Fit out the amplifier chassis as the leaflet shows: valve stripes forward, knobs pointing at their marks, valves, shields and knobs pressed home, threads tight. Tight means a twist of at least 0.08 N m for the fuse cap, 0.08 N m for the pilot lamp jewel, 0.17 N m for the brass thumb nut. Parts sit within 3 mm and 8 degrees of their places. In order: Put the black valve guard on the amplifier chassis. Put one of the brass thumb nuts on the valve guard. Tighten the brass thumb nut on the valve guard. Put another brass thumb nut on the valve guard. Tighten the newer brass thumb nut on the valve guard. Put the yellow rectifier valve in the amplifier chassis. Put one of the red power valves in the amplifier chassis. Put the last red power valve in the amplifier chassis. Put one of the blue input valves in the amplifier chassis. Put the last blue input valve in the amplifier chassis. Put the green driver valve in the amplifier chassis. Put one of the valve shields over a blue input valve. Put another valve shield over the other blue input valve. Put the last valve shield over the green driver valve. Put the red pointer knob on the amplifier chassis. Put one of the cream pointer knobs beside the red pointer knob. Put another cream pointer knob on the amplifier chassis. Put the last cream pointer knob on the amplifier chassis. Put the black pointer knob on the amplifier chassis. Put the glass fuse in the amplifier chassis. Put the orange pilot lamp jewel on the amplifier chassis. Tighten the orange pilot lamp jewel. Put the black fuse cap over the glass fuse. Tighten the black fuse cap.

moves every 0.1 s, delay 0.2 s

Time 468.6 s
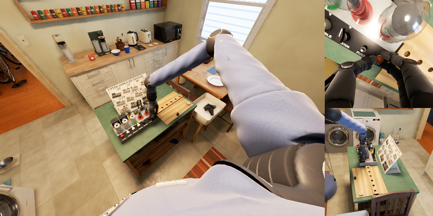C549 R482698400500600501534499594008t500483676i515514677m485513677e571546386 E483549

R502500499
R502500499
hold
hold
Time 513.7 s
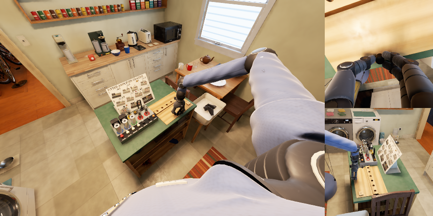C549 R540710416500600501592499539016t500480676i515517679m485520678e621561372 E483549

R500492498500501500500i500493498m500492498
R493486496500507500500
R482482493500517500500t500510497
R471480489500527500500t500511496i500492497m500491497
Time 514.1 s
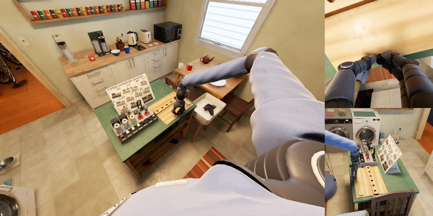C549 R540710416500600501592499539013t500483676i515517678m485519677e621560372 E483549

R463481486500534500500t500512495i500491496m500490496
R459482485500537500500t500513495i500489496m500489496
R458483485500538500500i500490496e464505515
R458482485500539500500e460503516
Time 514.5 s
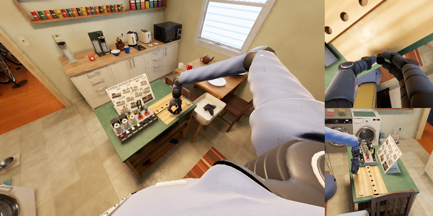C549 R528701412500600501600500504013t500483676i515517678m485519678e618560374 E483549

R459482485499539500500
R459483484499538500500
R458483485500538500500
R458483484500539500500
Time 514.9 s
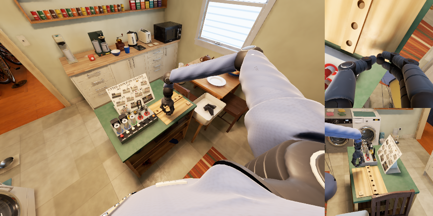C549 R510693406500600501587500450012t500483676i515516677m485519678e608561378 E483549

R459483484500539500500
R460484485500538500500e451494513
R460485486500537500500e447484513
R463488487500534500500e448478511
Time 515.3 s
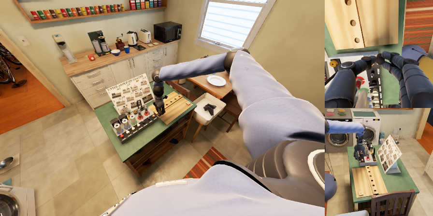C549 R492685399500600501547501412012t500483676i515516677m485519678e596564382 E483549

R468494488500530500500e454489508
R478504490500522500500e464505505
R487514493499514501500e473515503
R495517497500507501500
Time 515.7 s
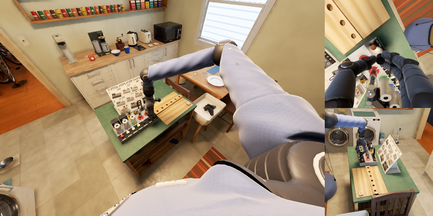C549 R477681394500600501499501400012t500483676i515516677m485519677e580556386 E483549

R500515499500503500500
R501508499
hold
hold
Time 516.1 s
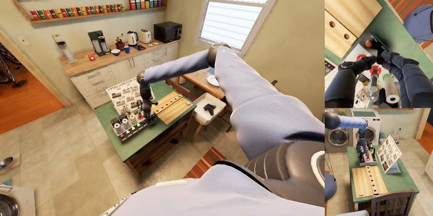C549 R473686392500600501486501401012t500483676i515516677m485519678e575560386 E483549

R501500499
hold
hold
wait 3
R501502499501500500500
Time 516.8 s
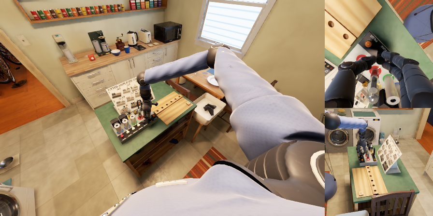C549 R472687392500600500485501401012t500483676i515516677m485519678e575561386 E483549

R501504500503500501500
R501505500505500501500
R502505500505500500500
R501505500504500500500
R501505499
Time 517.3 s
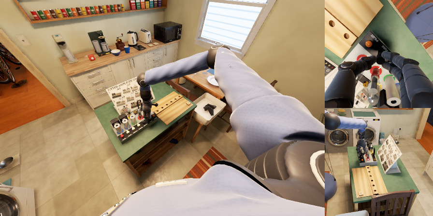C549 R472688393500600504485504401012t500483676i515516677m485519678e576561386 E483549

R502506499
R502506499
R502506499
R501505499
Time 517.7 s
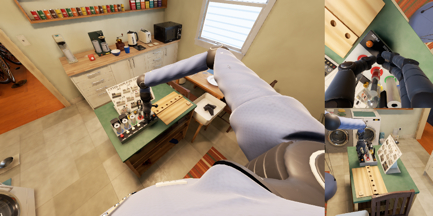C549 R472690393500600508485508401012t500483676i515516677m485519678e575562386 E483549

R501505499
R501505499
R502506499
R502506499
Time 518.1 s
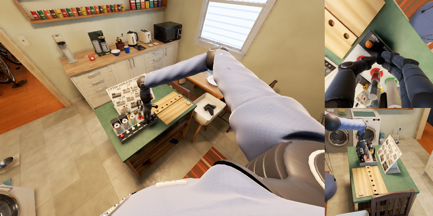C549 R472692393500600508485507401012t500483676i515516677m485519678e575564386 E483549

R502506499
R501500499
Rt500514494i500492498
hold
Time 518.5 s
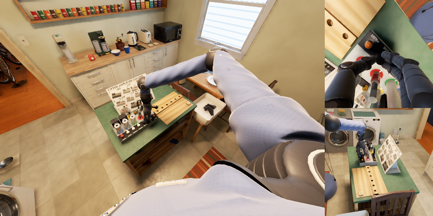C549 R472694393500600508485508401012t500483676i515515677m485518677e574565386 E483549

hold
hold
hold
R502495499
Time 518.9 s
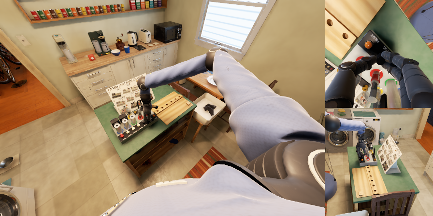C549 R472693393500600508485507401011t500484676i515516677m485518677e575565386 E483549

R502489499
R501488499
R501491499
R502495499
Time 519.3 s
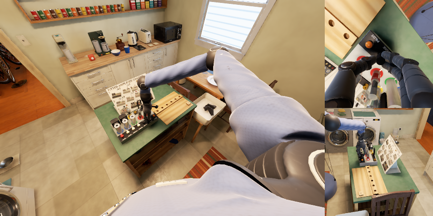C549 R472691393500600508485508401011t500484676i515516677m485518677e575563386 E483549

hold
hold
hold
hold
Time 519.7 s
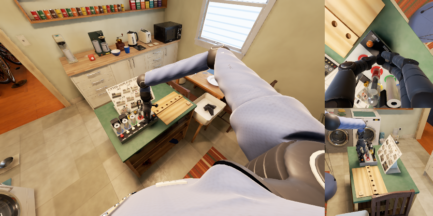C549 R472689393500600508485508401011t500484676i515516677m485518677e576562386 E483549

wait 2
R501501500497500499500
R501502501495500499500
R501503501493500499500
R502503500493500499500
hold
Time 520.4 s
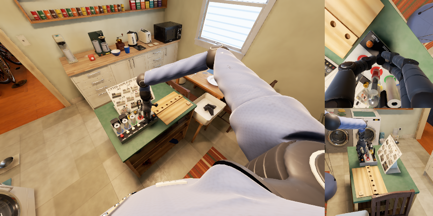C549 R472689393501600504485504401011t500484676i515516677m485518677e575562386 E483549

hold
hold
hold
hold
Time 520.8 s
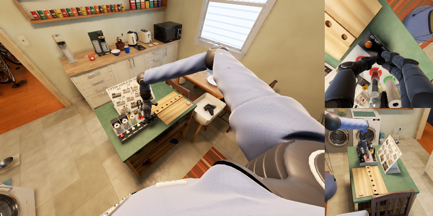C549 R473689393502600498485498401011t500484676i515516677m485518677e574563386 E483549

hold
R501501500
R501501500500501500500
R502502499
R502504499
R502506499
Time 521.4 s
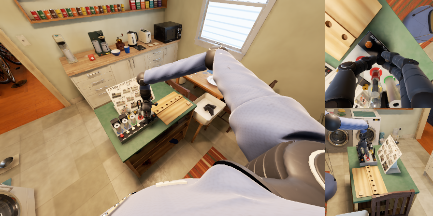C549 R472690393502600498485498401011t500484676i515516677m485518677e574563386 E483549

R501506499t500512495m500489496
R501506500
R501506500
R501506499
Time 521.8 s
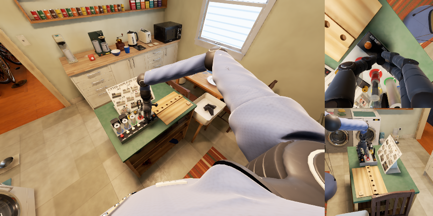C549 R473692393502600498484498401011t500484676i515516677m485518677e574564386 E483549

R501505499
R502505499
R502506499
R502506499
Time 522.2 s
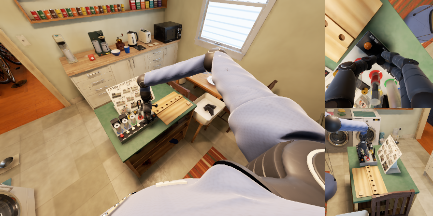C549 R472694394502600498484498401011t500484676i515516677m485518677e573566386 E483549

R501500499
hold
hold
R502500499
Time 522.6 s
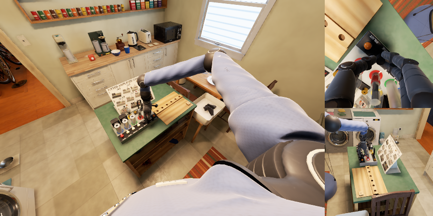C549 R472694394502600498484498401011t500484676i515516677m485518677e573566386 E483549

hold
hold
R501495499
R501489499
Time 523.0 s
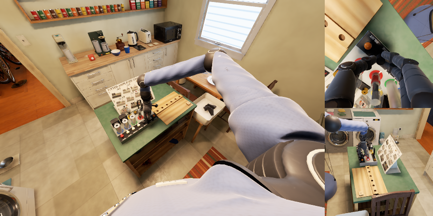C549 R473694394502600498484498401011t500484676i515516677m485518677e573566386 E483549

R501487499
R502490499
R502494499
hold
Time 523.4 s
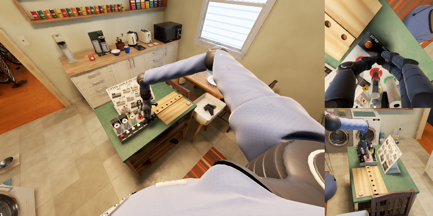C549 R472690394502600498484498401011t500484676i515516677m485518677e574564386 E483549

hold
hold
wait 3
R502502498499500499500
R502504498
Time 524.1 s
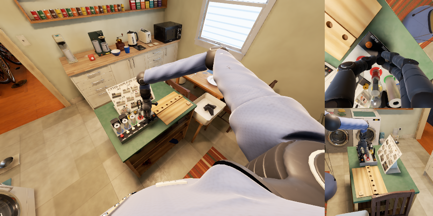C549 R473689393502600498484498401011t500484676i515516677m485518677e574563386 E483549

hold
hold
hold
hold
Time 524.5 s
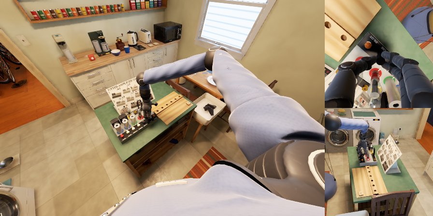C549 R473690393503600497484497401011t500484676i515516678m485518677e573564386 E483549

Ri500491496
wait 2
R501501499500499500500
hold
R501502500
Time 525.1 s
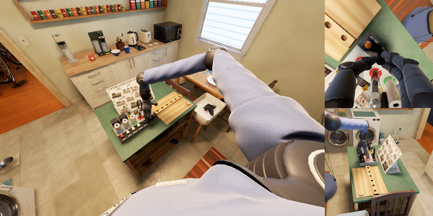C549 R473690393503600497484497401011t500484676i515516677m485518677e573564386 E483549

R501504500
R501506499
R501506499501500500500
R502506499
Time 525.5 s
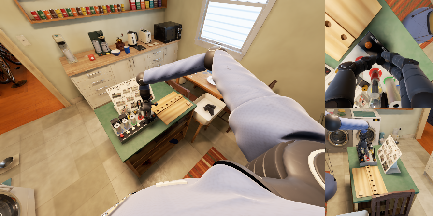C549 R472690393503600497485497401011t500484676i515516677m485518677e573564386 E483549

R502506499
R502506499
R501505499
R501505499
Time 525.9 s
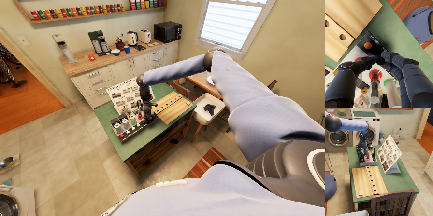C549 R473693393503600497485498401011t500484676i515516677m485518677e573566386 E483549

R501506499
R502506499
R501500499
R501499499
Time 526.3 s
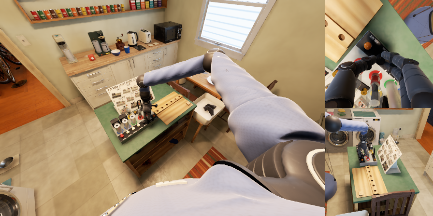C549 R472694394503600498485498401011t500483676i515515677m485518677e572567386 E483549

hold
hold
hold
hold
